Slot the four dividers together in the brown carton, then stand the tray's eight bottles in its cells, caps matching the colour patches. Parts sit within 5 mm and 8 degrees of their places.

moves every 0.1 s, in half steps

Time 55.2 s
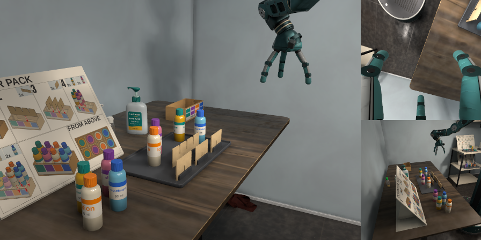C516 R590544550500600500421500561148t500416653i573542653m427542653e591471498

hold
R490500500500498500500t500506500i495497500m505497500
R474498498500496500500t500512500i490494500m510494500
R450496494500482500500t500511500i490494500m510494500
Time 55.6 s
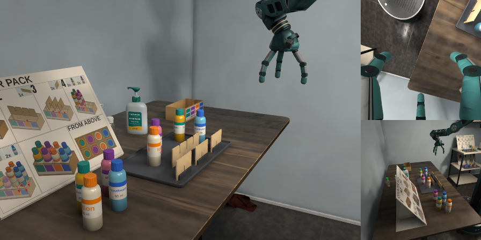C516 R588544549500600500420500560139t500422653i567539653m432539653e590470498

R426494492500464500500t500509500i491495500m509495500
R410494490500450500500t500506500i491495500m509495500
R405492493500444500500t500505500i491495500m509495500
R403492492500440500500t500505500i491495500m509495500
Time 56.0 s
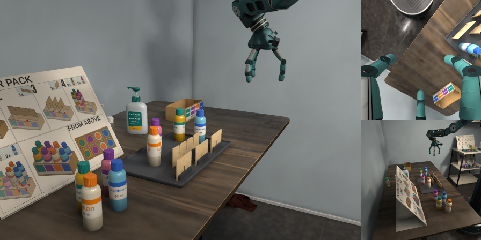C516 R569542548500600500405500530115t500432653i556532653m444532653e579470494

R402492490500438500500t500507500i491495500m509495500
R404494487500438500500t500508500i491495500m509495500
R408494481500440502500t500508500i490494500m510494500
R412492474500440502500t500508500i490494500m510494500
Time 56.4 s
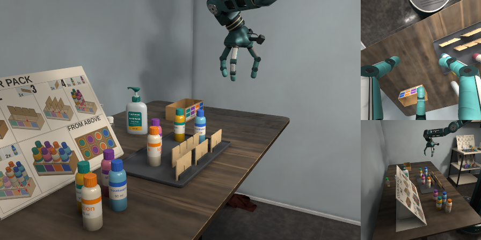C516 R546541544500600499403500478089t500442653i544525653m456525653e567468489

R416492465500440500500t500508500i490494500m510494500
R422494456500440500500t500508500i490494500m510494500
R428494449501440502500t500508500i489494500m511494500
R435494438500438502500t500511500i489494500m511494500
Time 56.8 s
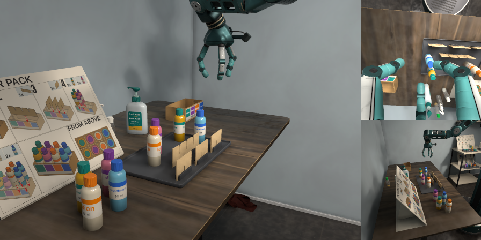C516 R529539534500600499423500436064t500452653i532518653m468518653e562475478

R441492430500438500500t500512500i489493500m511493500
R447492425500440500500t500513500i489493500m511493500
R450494420500440500500t500513499i489494499m511494499
R453494416500440500500t500513499i494497499m506497499
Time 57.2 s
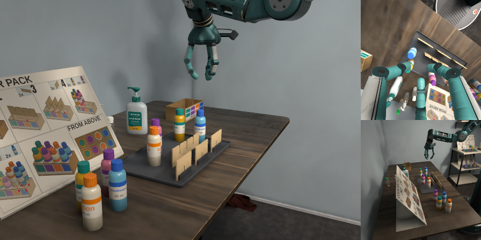C516 R517537517501600500460500408034t500468653i519511653m481511653e562485464

R454494412498440501500t500513500i496497500m505497500
R455494415498442501500t500509500i499500500m501500500
R458494420500450500500t500502499i494496498m506496498
R465494434500466500500t500502500i499499500m501499500
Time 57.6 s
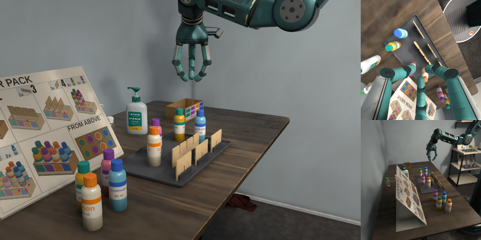C516 R508536501501600500496500400023t500479652i516509652m484509652e564491453

R473496452498484500500t500502499i497498499m503498499
R484498473498494500500t500507498i494497497m506497497
R494500492t500501500i501501500m499501500
Rt500501500i499499500m501500500
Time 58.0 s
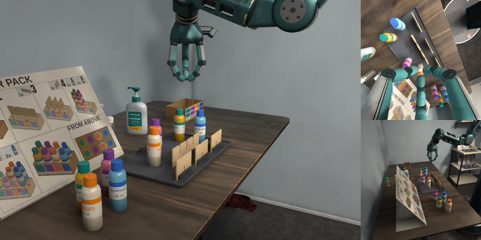C516 R504536494502600500505500400013t500483651i512507650m488507650e563492450

Rt500503499i496497498m504498498
Rt500499500i501500500m499500500
R500504500t500499502i504502502m496502502
R500514500t500498502e500516500
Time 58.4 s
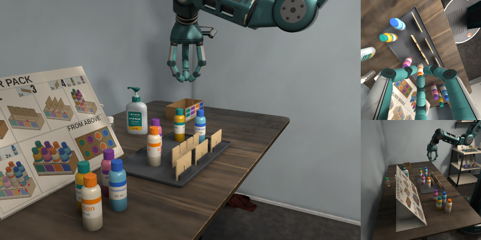C516 R504536494501600500504500400017t500481652i514508652m486508652e563492450

R500528500e500532500
R500542500e502542500
R500550500e502544499
R500554500e502544499
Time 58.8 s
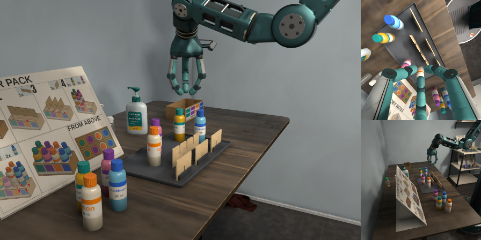C516 R505546494501600499504499400020t500481653i516509653m484509653e563500450

R500546500e502542500
R500538500e500542500
R500540500e500544500
R500544500e500544500
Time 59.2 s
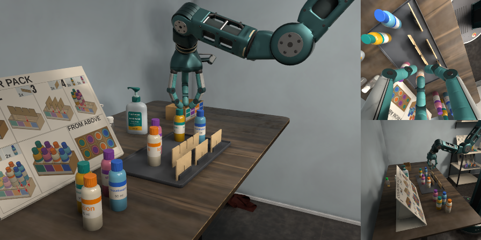C516 R505556494501600500504499400020t500481653i516509653m484509653e563509450

R500542500e500542500
R500540500e500542500
R500540500e500542500
R500534500e500542500
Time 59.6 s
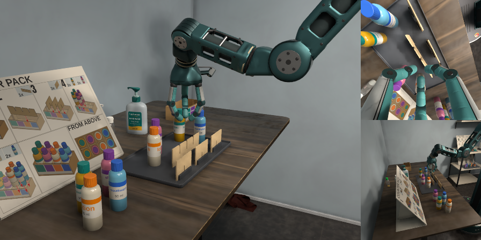C516 R505565494501600500504499400020t500481653i516509653m484509653e563519450

R500522500e500534502
hold
R500502500
hold
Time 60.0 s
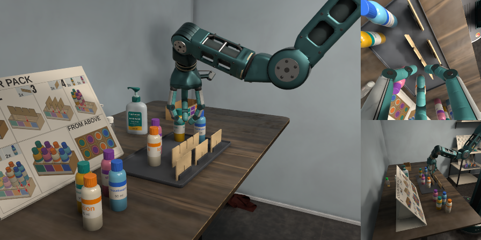C516 R504567494501600500504499400020t500481653i516509653m484509653e563523450

hold
hold
R500518502500500502500
R500538502
R501558504
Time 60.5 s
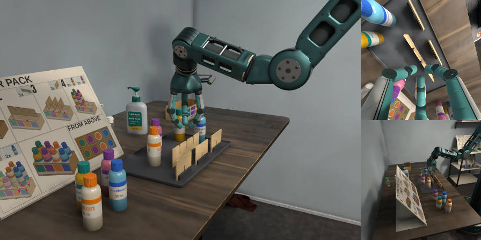C516 R504569494501600499504499400020t500481653i516509653m484509653e564523450

R501568504501500502500t500503500i497498500m503498500
R501562502t500506500i495497500m505497500
R500546500
R500524500t500506500i495497500m505497500
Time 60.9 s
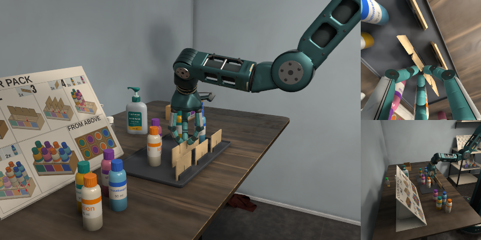C516 R505583495500600500504500400013t500485653i513507653m487507653e565524450

R500508500t500506500i495497500m505497500
Rt500506500i495497500m505497500
Rt500506499i499500499m501499499
Rt500503498i494497497m505497497
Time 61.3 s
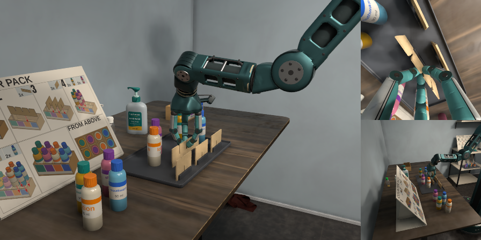C516 R505584495499600500504500400004t500491654i510506654m491505654e565524450

Rt500507496i489494493m509495494
Rt500510493i484491490m514492491
Ri484490490
R500498500
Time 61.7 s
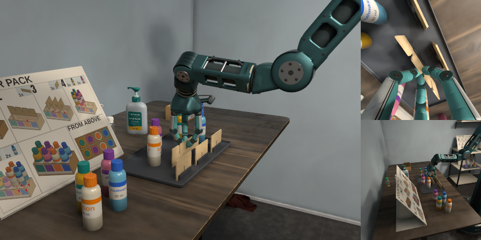C516 R505585495500600500504500400001t500493652i509505653m494504652e565524450

R499486498
R495470495500498500500
R490450483500494500500
R481434470500486498500
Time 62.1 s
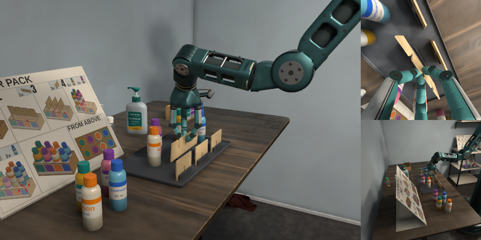C516 R503578493499600500506500400000t500493651i509505653m494504651e565524449

R472432456502476499500
R465434444502468499500
R458440436502464499500
R455444433502462499500
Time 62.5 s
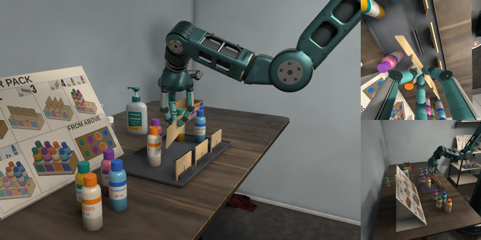C516 R496564482500600502528502404000t500493651i509505653m494504651e562523445

R455450431502462499500
R456454429502464500500
R457458432502466500500
R460464438502470500500
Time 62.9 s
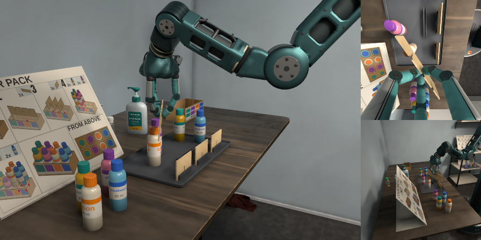C516 R486553467500600505554504416000t500493651i509505653m494504651e556520439

R468474453500482500500
R481484468500492500500
R491492485
hold
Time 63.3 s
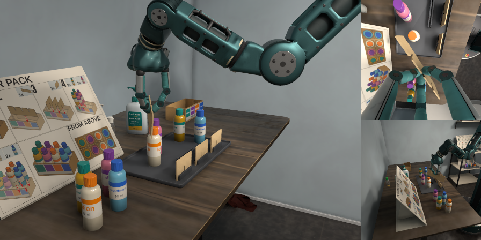C516 R481549459500600505561504421000t500493651i509505653m494504651e553518436

hold
hold
B502500495
B505500486
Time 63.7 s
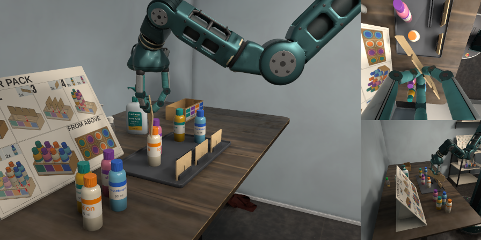C516 R481549460499600505561504421000t500493651i509505653m494504651e553518436

B509500475
R499502504 B512500466
R499502506 B516499456
B519499448
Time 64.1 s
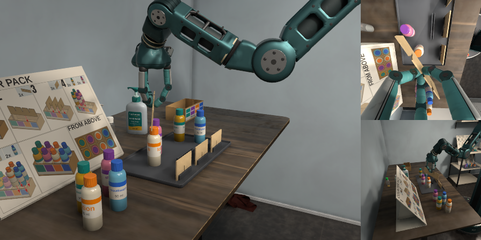C516 R482549477500600505552504415000t500493651i509505653m494504651e551518447

B521499441
R501500502 B523499436
B526498430
B527498425
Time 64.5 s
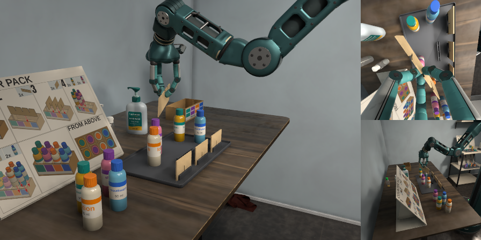C516 R488549506501600505538504408000t500493651i509505653m494504651e551518467

B528498422
B529498422
B529498421
B528498421
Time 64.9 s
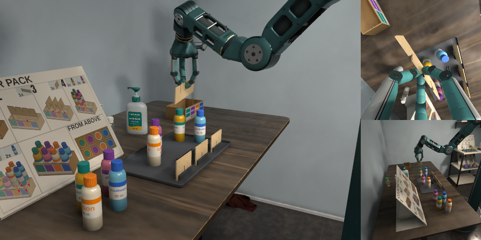C516 R506549549502600504512504401000t500493651i509505653m494504651e555518492

B528498423
B527498427
B525498432
B522498438
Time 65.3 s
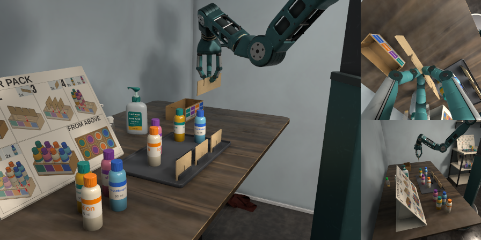C516 R527549577503600504491504400000t500493651i509505653m494504651e566518514

B520498446
B518499453
R499498498 B515499462
B511499470
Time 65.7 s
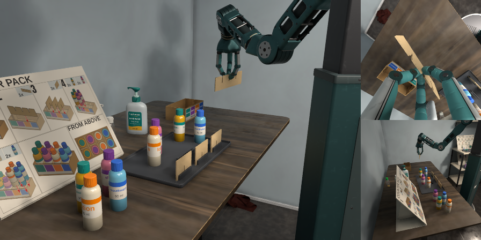C516 R548549596503600503475504403000t500493651i509505653m494504651e575518527

B507499479
B504499488
R497498497 B504499500
B513499516
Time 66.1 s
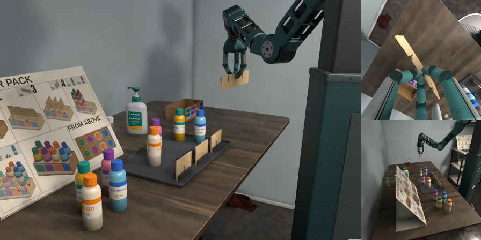C516 R555549602504600503470504405000t500493651i509505653m494504651e577518530

B526500535
R499504506 B539501553
R496508509 B548502564
B553503570
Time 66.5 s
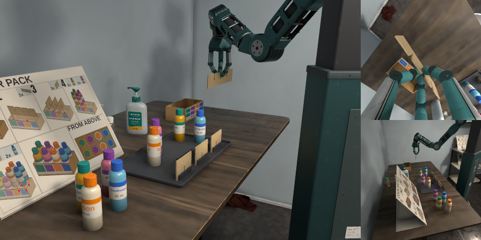C516 R541549608503600504480505402000t500493651i509505653m494504651e568518542

B553503571
B549503565
B541503556
B530502541
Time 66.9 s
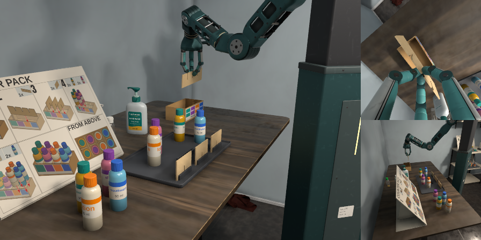C516 R509550617503600504502504400000t500493651i509505653m494504651e553518555

B516501522
R505496495
R507494496
hold
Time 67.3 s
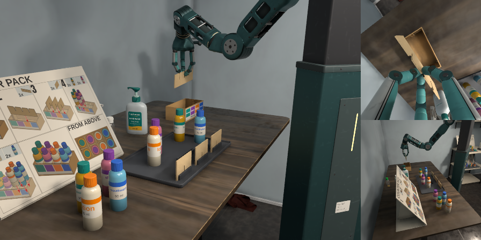C516 R504549616503600504506504400000t500493651i509505653m494504651e550518557

hold
hold
hold
hold
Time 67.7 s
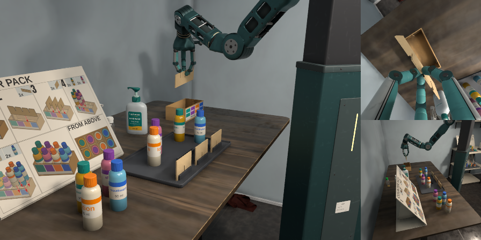C516 R504549617502600504506504400000t500493651i509505653m494504651e550518557

hold
R502514499
R504536501
R506558501500502500500
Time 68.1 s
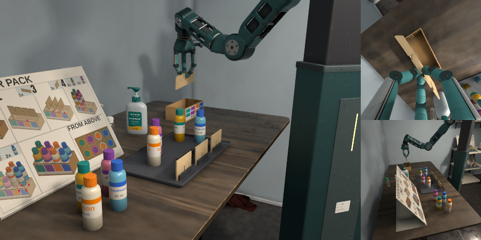C516 R505553617503600504506504400000t500493651i509505653m494504651e551519556

R506570500
R505562497
R502542499
R502520499
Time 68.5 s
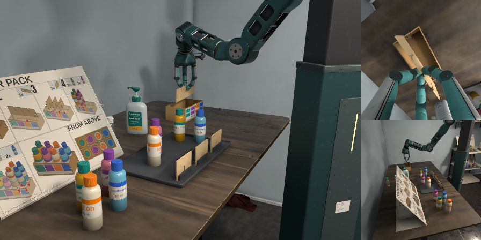C516 R505566617503600504505504400000t500493651i509505653m494504651e554522554

R502506500
hold
hold
R497506503495500495500
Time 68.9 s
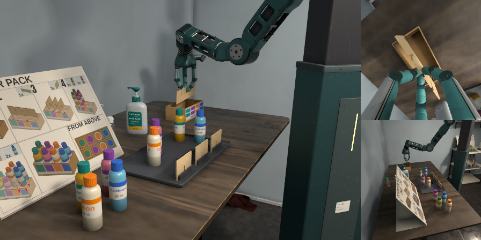C516 R506567617503600504505504400000t500493651i509505653m494504651e554522554

R494510507492502490500
R495512505494502492500
R498512501
R500512500
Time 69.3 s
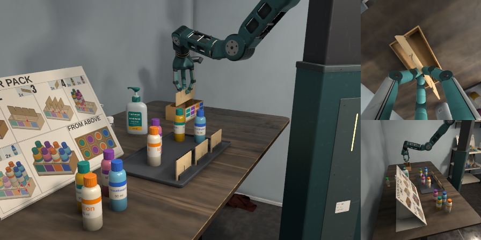C516 R505570617508600500504500400000t500493651i509505653m494504651e551519557

R500512498
R499510496
R497508495
R497510497
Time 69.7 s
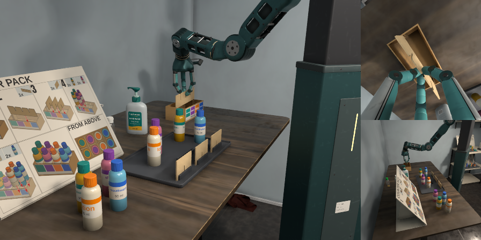C516 R505572617507600500504500400000t500493651i509505653m494504651e551519556

R500514498
R503520503495500503500
R504522507493500504500
R503514505495500503500
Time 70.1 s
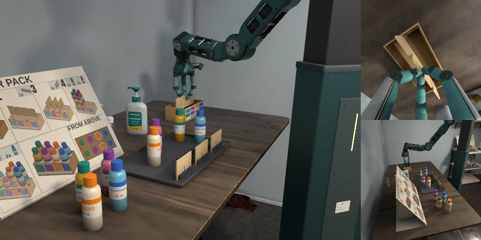C516 R505575617506600497504497400000t500493651i509505653m494504651e552519557

hold
hold
hold
R500508500498500500500
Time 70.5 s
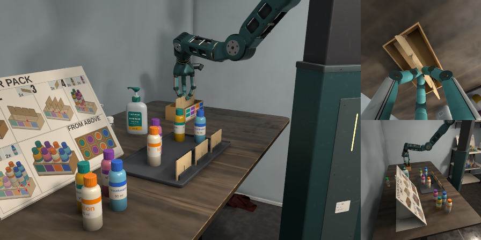C516 R505576617505600496504496400000t500493651i509505653m494504651e552519557

R500520500
R500526500498500500500
R498528500
R500526500
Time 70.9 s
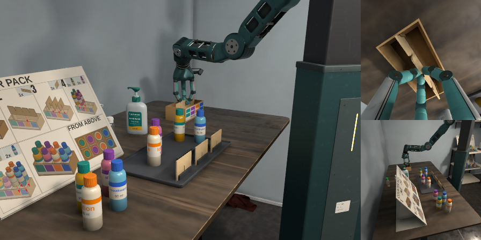C516 R505582617506600495504495400000t500493651i509505653m494504651e551518558

R500524500t500509495
R500514500t500505497i489494493m508496495
R500506500t500497500i498499498m499500499
R500500500t500492501i504502499m493504501
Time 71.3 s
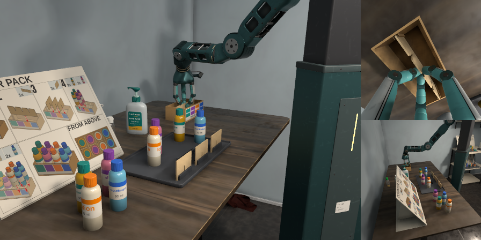C516 R505585617506600495504495400003t500491651i510506653m493504651e551518558

Rt500492501i504502499m492504501
Rt500493501i504502500m492504502
Rt500498501m496502501
Ri501500500m499500500
Rt500501500
